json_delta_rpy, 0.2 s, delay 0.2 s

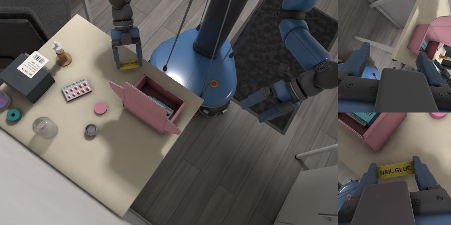R 491 -194 47, 54 45 -71, 64 -77 0, 69. L 484 255 152, 50 -45 -74, 17 -79 59, 94. Base. Camera 880 59 898, -33 -5 -94, -46 88 12

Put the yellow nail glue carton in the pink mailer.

{"right": {"position": {"x": 12.6, "y": 13.4, "z": 22.9}, "rotation": {"roll": -1.2, "pitch": 2.3, "yaw": -7.3}, "grip": 0.71}}
